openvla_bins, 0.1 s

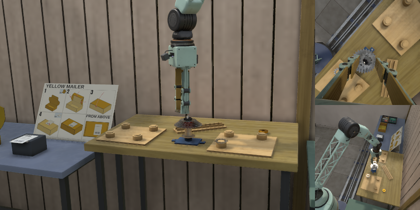R 100 4 1445, 2 97 22, -24 -21 95, 56. Base. Camera 463, -4 -98 -21

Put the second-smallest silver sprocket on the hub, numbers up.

132 131 128 128 129 128 68 128 128 128
